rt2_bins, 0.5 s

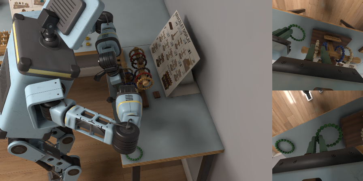R 391 -188 60, 1 5 -100, 28 96 5, 11. L 395 -50 144, 26 -4 -97, 11 99 -1, 22. Base. Camera 92 -1253 1481, 21 64 -74, 96 -29 1

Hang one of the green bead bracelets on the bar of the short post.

0 135 143 191 197 116 114 240 115 116 196 76 136 112 197 128 128 128
